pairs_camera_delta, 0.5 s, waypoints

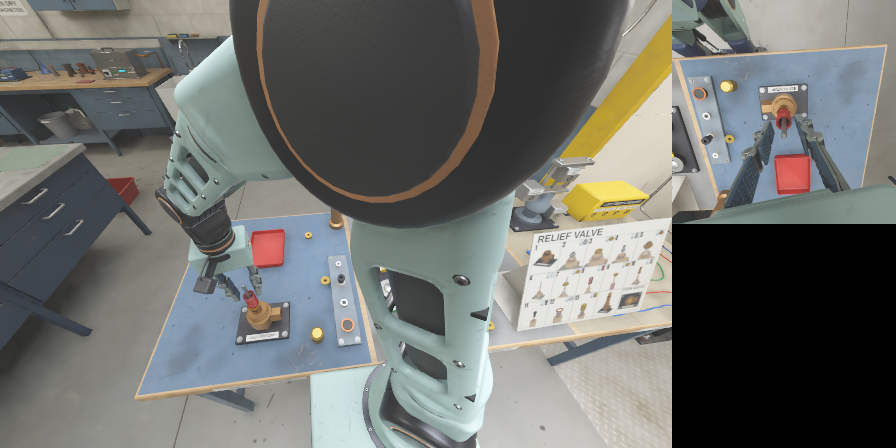R -215 157 537, 0 70 72, -95 23 -22, 38. Base. Camera 1576, 0 -70 -72

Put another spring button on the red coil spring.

position x=+10 y=-63 z=-36 rotation rx=-0.3 ry=-0.1 rz=+0.0 grip=+18 | base forward=+0 left=+0 turn_left=+0.0
